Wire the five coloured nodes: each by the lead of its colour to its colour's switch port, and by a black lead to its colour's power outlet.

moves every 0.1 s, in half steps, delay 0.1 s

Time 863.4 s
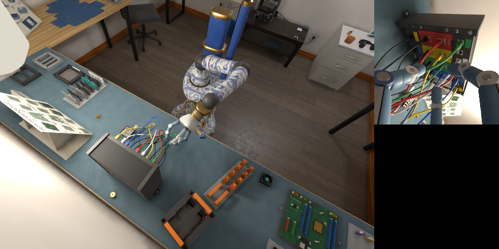C558 R494681341433549444438422507039t500472646i524513647m476514646e587660439

R486514484
R474528470501500498500
R467534461
R467530461t500502500i499500500m501499500
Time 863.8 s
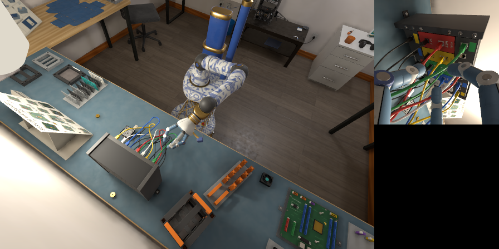C558 R489686336433550445437423506039t500472646i524513647m476514646e582663434

R469528462t500504499i495497498m505497498
R467528461t500501500i498499500m501499500
R471526463t500501500i497499500m502499500
R473524464t500511496i487492494m513492494
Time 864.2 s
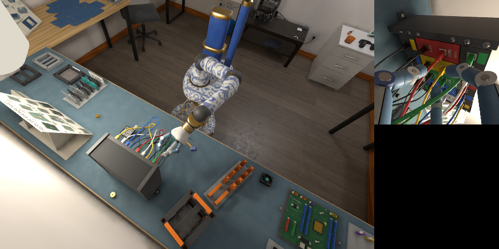C558 R483692327433550445437422506033t500475646i521512646m479512646e573668427

R477520469t500501501i499500501m500500501
R479518473t500502502i499499502m501500502
R484514481t500500502i502501503m499501503
R489510487t500502499i498499499m502499499
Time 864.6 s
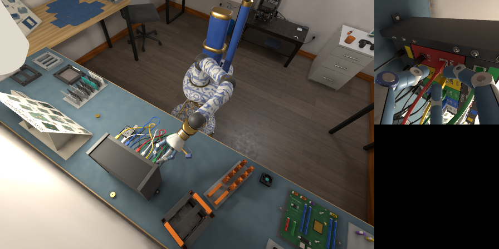C558 R478696322433550445437422506024t500479647i517510647m483510646e566672423

Rt500512495i485492493m514492493
R498500499t500503499i496498498m504498498
Rt500507497i491494495m509494496
Rt500495503i506503503m494503504
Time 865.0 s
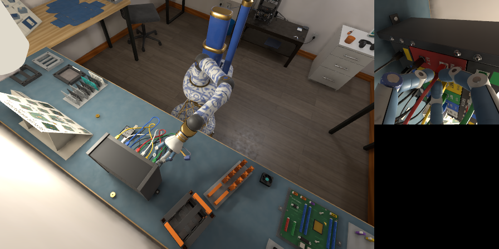C558 R478696321433549444437422506009t500486644i510506644m490506643e565673422

Ri507504504m493504504
R499498497i508505504m492505504
R499494494t500501501i500500501m500500501
R498496496t500505500i495497500m505498500
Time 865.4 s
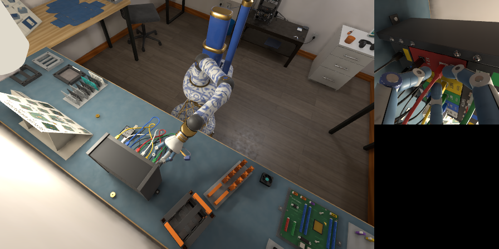C558 R477696320433549444437422506022t500483647i517509647m483509647e565673422

Rt500505500m506497499
Rt500505500i494497500m506497500
Rt500505500i494497500m505497500
Rt500500499i494497500m501500500
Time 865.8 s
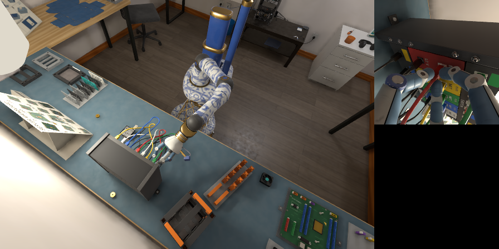C558 R477696320433549444437422506009t500488647i510506648m489507648e565673422

Rt500502499i498499499m503498498
Rt500511494i487492491m515491491
Rt500519490i479488483m524486483
Rt500518490i477487483m524486483
Rt500519489i476486481m526485481
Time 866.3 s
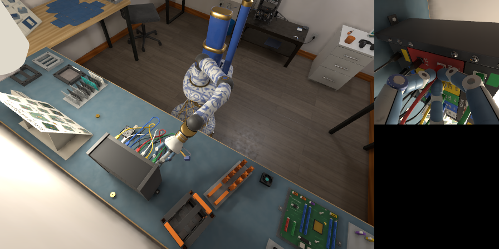C558 R477695320433549444437422507003t500491646i507504646m490506647e565673422

Rt500520487i475486479m527484478
Rt500517489i478487482m526485480
Rt500514491i481488485m525485481
Rt500515491i480488485m526485480
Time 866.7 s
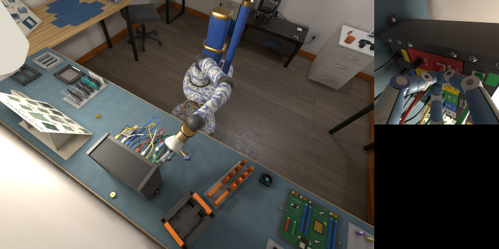C558 R478695320433549444437422507000t500494644i503503644m491506647e565673422

Rt500515490i480488484
Rt500509494i487492490m519489486
Rt500497500i501499499m505497495
Rt500488502i512504502m495503499
Rt500488502i513505503m493503500
Rt500489503m491503502
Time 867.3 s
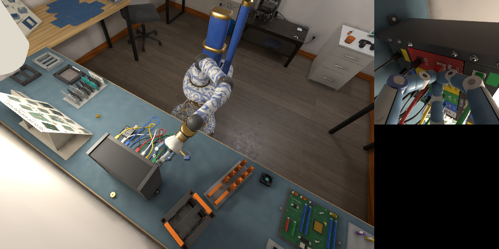C558 R477695320433549444437422506008t500487645i509506644m490508645e564673422

Rt500496501m494502501
Rt500500501m498501500
Rt500501500m501500500
R499502502
R499504502t500504499i498499500m502499500
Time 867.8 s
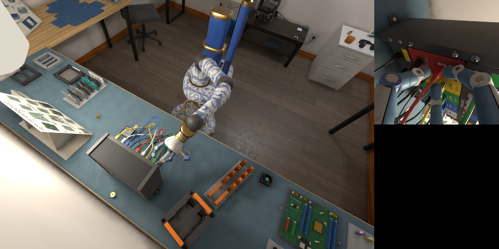C558 R477696320433549444437422506022t500481647i516509646m483510646e564673422

Rt500506499i496498500m504497500
Rm504497500
Rt500504500i496498500m504497500
Rt500504500i496497500m505498500
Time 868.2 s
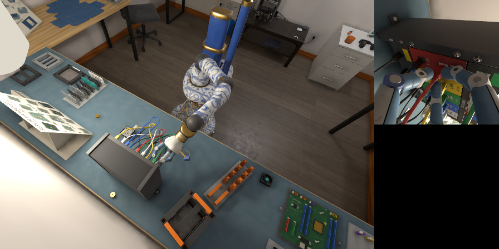C558 R477696320433549444437422506013t500487646i513507646m487507647e565673422

Rt500504500i496497500m503499500
Rt500501500i499499499m502499499
Rt500509495i487493492m514492491
Rt500518489i477486483m525486482
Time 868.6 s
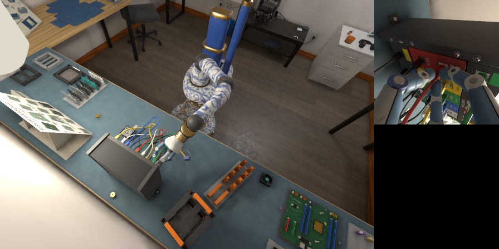C558 R477696320433549444437422506009t500489647i511506647m488507647e565673422

Rt500525484i469482475m532482474
Rt500523485
hold
hold
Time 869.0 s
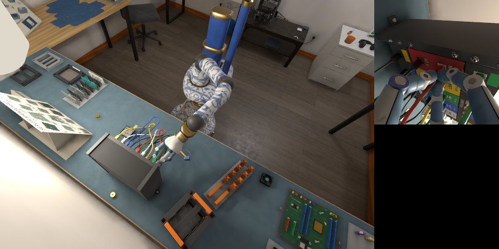C558 R478695320433549444438422507001t500493644i507504645m491506646e565673422

Ri474484477
Rt500519487
Rt500517489i476486480m527483478
R496506500t500515491i479487484m524485482
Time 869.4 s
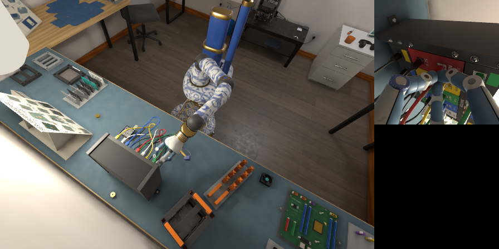C558 R478695320433549444438422507000t500494644i507504645m491506646e565673422

R492506498t500515490i478487482m525484480
R491506495t500513492i481488486m522486484
R491506492t500509495i486491490m518489488
R487506490t500505497i491494494m513492492
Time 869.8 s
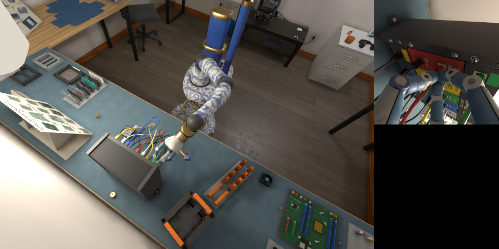C558 R478695320433549444437422507000t500494644i506504645m490506646e564673422

R487508487t500501500i497498499m508495496
hold
hold
hold
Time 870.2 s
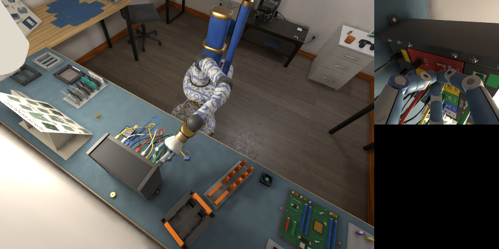C558 R477695320433549444437422506000t500493644i505503644m490505647e563673422

R488506488
hold
R488504485
hold
R488504485
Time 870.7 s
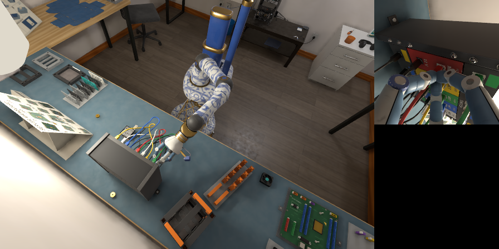C558 R477695319433550445437423506000t500493644i505502644m489505647e563673421

hold
hold
R488504485
R486504484
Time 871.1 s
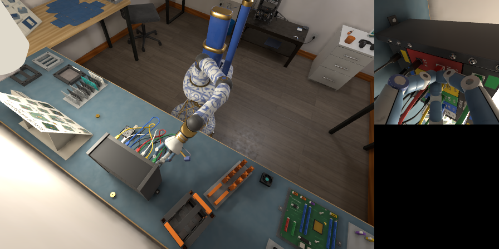C558 R477695319433550445437423506000t500493645i504502644m489504647e563674421

R486504484
R484504483
hold
hold
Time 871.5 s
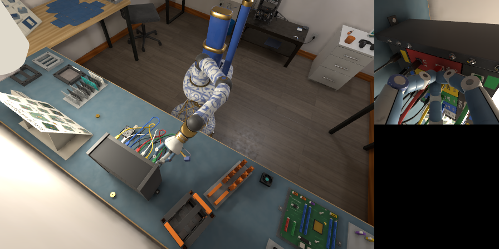C558 R477695319433550445437423506001t500492645i504503644m489504647e562673421

hold
R484506481
R483506478
hold
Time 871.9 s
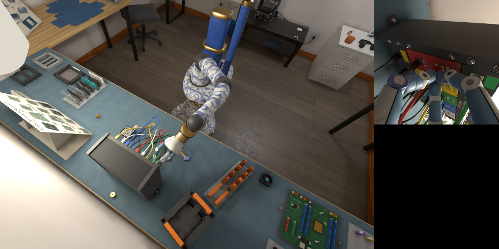C558 R477694319433551445437423506002t500491645i504504645m489504647e562674421

hold
hold
R486508484
R487508490e500514496
R490508496e505512496
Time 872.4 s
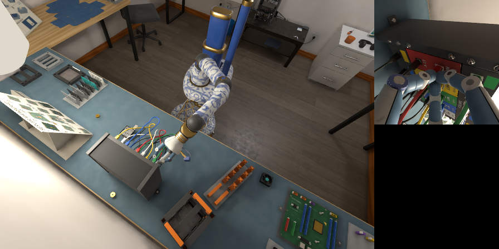C558 R477694319433550445437423506002t500492645i504504645m489504647e562674421

R494508501e509504501
R497506505e511498505
R500504507e511498505
R500504507t500504498i496496497m509495495e508498502
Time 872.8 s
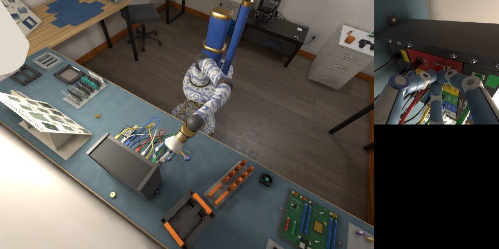C558 R478695320433549444437422506001t500492645i505504645m491506647e565674422

Rt500506497i495495496m510493494e504500500
Ri493495495m510492494
Rt500507497i492494495m511492493
Rt500507496
Rt500503498i497497497m507494495
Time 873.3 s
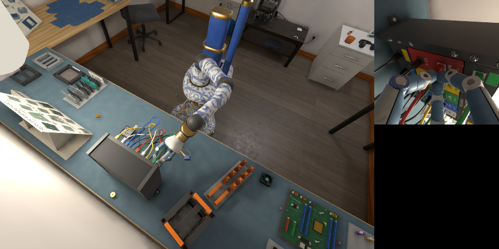C558 R478695320433549444437422507000t500493645i505505645m492507647e565674422

R499500502t500494500i505501500m498499498
Rt500489502i511505502m492502500
R500500500t500488502m490503501
Rt500493501
hold
